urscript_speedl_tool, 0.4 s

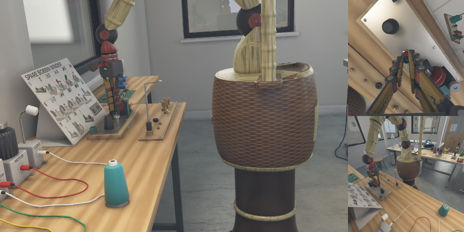R -259 378 1529, 1 100 0, -73 0 68, 11. Base. Camera 471, -2 28 96, 100 7 0

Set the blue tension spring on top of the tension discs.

speedl(in_tool([0.000, 0.000, 0.023, 0.00, 0.00, 0.00]), a=5)
rq_move(239)
set_base([0.000, 0.000, 0.000])
